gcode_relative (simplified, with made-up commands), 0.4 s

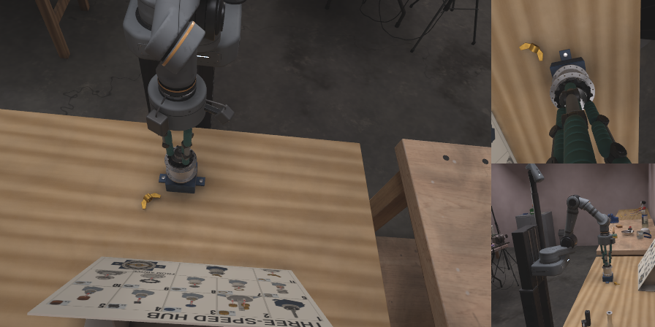R 449 85 137, 1 -1 -100, -85 -53 0, 31. Base. Camera 868 162 795, -52 9 -85, -3 99 12

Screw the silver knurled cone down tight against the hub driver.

G91 G1 X0.0 Y0.0 Z0.0 A0.3 B0.2 C47.6 S31.4
